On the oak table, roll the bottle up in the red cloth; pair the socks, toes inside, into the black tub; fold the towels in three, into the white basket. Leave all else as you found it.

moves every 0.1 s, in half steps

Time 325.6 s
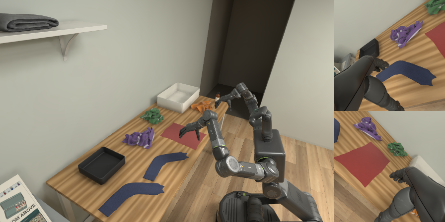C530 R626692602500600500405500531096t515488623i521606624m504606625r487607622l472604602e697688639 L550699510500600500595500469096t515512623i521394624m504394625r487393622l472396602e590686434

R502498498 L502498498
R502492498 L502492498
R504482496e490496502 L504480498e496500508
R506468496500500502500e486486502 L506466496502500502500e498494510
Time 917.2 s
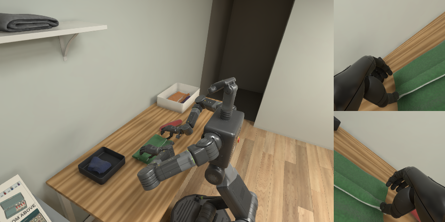C530 R509744569463591521421458544042t515518624i521575626m504575626r487576622l472578609e583684613 L477744514463590521579543456044t515483625i521424625m504423625r487423622l472421610e488694419

R480484508483500468500t500499500i500501500m500501500r500501500l501501500 L486482510481498468500t500502500i500498500m500499500r500499500l500498500
R482494508483500468500t500494500i500506500m500506500r500506500l501505500e490458502 L486494510481498468500t500505500i500495500m500495500r500495500l500496500e480464520
R482502506481500468500t500498500i500501500m500501500r500501500l500501500e484462498 L486504512481500466500t500502500i500499500m500499500r500498500l500499500
R484510506481500466500t500495500i500504500m500504500r500504500l500504500 L486512510481500466500t500503500i500497500m500497500r500497500l500497500
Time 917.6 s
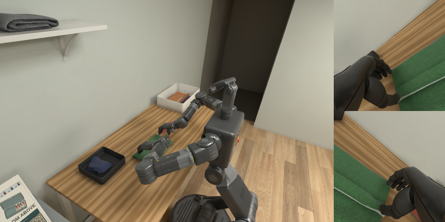C530 R505743571483598510414480547051t515514625i521580626m504580626r487580622l473582609e582676614 L474743516483598509586520453052t515487625i521420625m504419625r487419622l472417610e485688423

R484516504481500466500t500499500i500501500m500501500r500501500l500502500 L488516510483500464500
R488518504483500468500t500497500i500503500m500503500r501503500l500503500 L490516508485500468500
R490514502485500474500 L492512508487500474500
R494506502 L496506506492500484500
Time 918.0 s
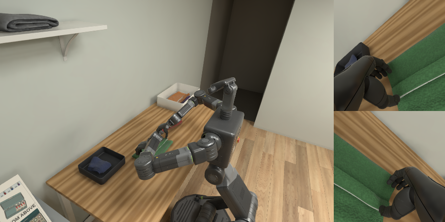C530 R503746571504600499412504548056t515512625i521582626m504582626r488583622l472585609e578673612 L473746517504600499588496452055t515488625i521418625m504418625r487418622l472415610e483685428

R498502500496500494500 L500502502496500494500
hold
hold
L502498498
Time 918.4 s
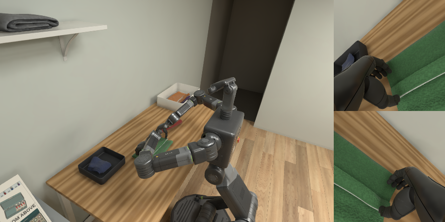C530 R503747571507600497413507548057t515511625i521582626m504583626r488583622l472585609e578673612 L473747518507600497587493452055t515488625i521418625m504418625r487418622l472415610e483685429

hold
hold
L500500498
hold
hold
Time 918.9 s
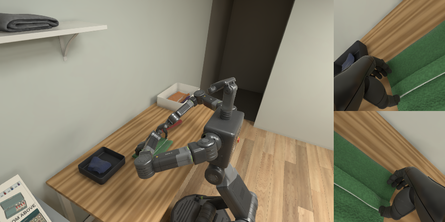C530 R503747571507600497413507548057t515511625i521582626m504583626r488583622l472585609e578673612 L473747517506600497587493452055t515488625i521418625m504418625r487418622l472415610e483685428

hold
R506506498498500498500 L504504498498500498500
R510514496496500494500 L506514498496500494500
R514522494494500490500 L510522498494500490500
R516524492494500488500 L510524498494500488500
